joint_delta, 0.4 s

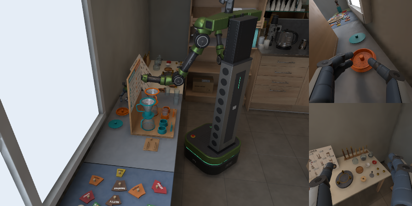R joints 23 22 127 82 -103 71, 597 -218 397, 85 40 -34, 42 -91 0, 126, tips 0 -75 146, 12 74 147, -12 74 147. L joints 54 20 78 -34 -51 133, 312 819 83, -58 69 -44, 81 47 -34, 34, tips 0 26 146, 12 -25 146, -12 -25 147. Torso joints 573. Base. Camera -1203 1586 1075, 70 -49 -52, -58 -81 -1

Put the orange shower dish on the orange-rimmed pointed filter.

Rt500500500 L503501486485516511499t500500500i500500500m500501500 B500500500
